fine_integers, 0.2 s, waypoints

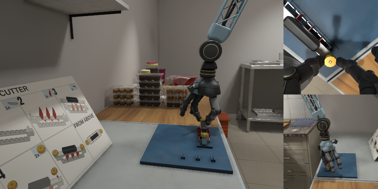R 619 -236 70, 3 -7 -100, 37 -93 8, 22, tips 0 -25 175, 30 95 176, 0 21 178, -30 94 176. Camera 1005 537 334, -16 -97 -19, -99 17 -2
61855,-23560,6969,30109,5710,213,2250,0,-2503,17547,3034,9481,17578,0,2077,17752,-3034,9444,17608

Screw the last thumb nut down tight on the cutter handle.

61872,-23551,6966,28676,10912,433,2303,0,-2587,17538,3034,9502,17546,0,2131,17701,-3034,9433,17617
